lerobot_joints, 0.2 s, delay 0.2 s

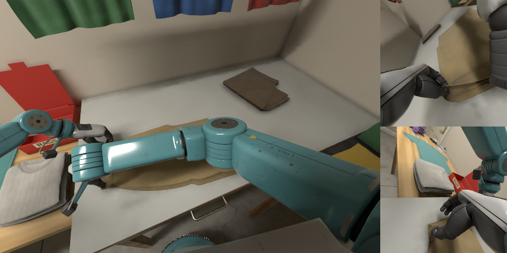R joints 69 -16 -90 78 36 -66 49, 376 240 890, -1 0 -100, 64 77 0, 45, tips 15 16 125, 21 77 126, 4 77 125. L joints 66 51 -73 82 99 -51 -47, 527 244 862, 0 0 -100, -42 91 0, 0, tips 17 -49 123, 22 -63 125, 5 -54 125. Torso joints 318. Base. Head -12 50. Camera 140 -16 1369, 63 -13 -77, -21 -98 0
{"right_j1.pos": 69.5, "right_j2.pos": -15.9, "right_j3.pos": -89.7, "right_j4.pos": 78.1, "right_j5.pos": 36.2, "right_j6.pos": -65.6, "right_j7.pos": 48.7, "right_grip.pos": 47, "right_thumb_x.pos": 15.1, "right_thumb_y.pos": 16.4, "right_thumb_z.pos": 124.6, "right_index_x.pos": 21.0, "right_index_y.pos": 76.5, "right_index_z.pos": 125.7, "right_middle_x.pos": 4.1, "right_middle_y.pos": 76.8, "right_middle_z.pos": 125.2, "left_j1.pos": 65.7, "left_j2.pos": 51.2, "left_j3.pos": -73.3, "left_j4.pos": 82.4, "left_j5.pos": 98.5, "left_j6.pos": -50.9, "left_j7.pos": -46.6, "left_grip.pos": 0, "left_thumb_x.pos": 16.5, "left_thumb_y.pos": -49.5, "left_thumb_z.pos": 123.4, "left_index_x.pos": 21.8, "left_index_y.pos": -63.3, "left_index_z.pos": 124.7, "left_middle_x.pos": 4.7, "left_middle_y.pos": -53.7, "left_middle_z.pos": 125.2, "t1.pos": 318.2, "forward.pos": 0.0, "left.pos": 0.0, "turn_left.pos": 0.0, "pan.pos": -11.9, "tilt.pos": 50.0}

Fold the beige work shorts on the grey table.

{"right_j1.pos": 67.8, "right_j2.pos": -19.0, "right_j3.pos": -90.2, "right_j4.pos": 77.7, "right_j5.pos": 28.0, "right_j6.pos": -76.1, "right_j7.pos": 65.9, "right_grip.pos": 47, "right_thumb_x.pos": 15.1, "right_thumb_y.pos": 16.3, "right_thumb_z.pos": 124.5, "right_index_x.pos": 21.0, "right_index_y.pos": 76.5, "right_index_z.pos": 125.7, "right_middle_x.pos": 4.0, "right_middle_y.pos": 76.1, "right_middle_z.pos": 125.2, "left_j1.pos": 65.7, "left_j2.pos": 51.2, "left_j3.pos": -73.3, "left_j4.pos": 82.4, "left_j5.pos": 98.5, "left_j6.pos": -51.0, "left_j7.pos": -46.6, "left_grip.pos": 0, "left_thumb_x.pos": 19.3, "left_thumb_y.pos": -79.4, "left_thumb_z.pos": 106.3, "left_index_x.pos": 20.2, "left_index_y.pos": -43.2, "left_index_z.pos": 116.8, "left_middle_x.pos": 5.0, "left_middle_y.pos": -41.7, "left_middle_z.pos": 118.6, "t1.pos": 317.9, "forward.pos": 0.0, "left.pos": 0.0, "turn_left.pos": 0.0, "pan.pos": -11.9, "tilt.pos": 49.9}
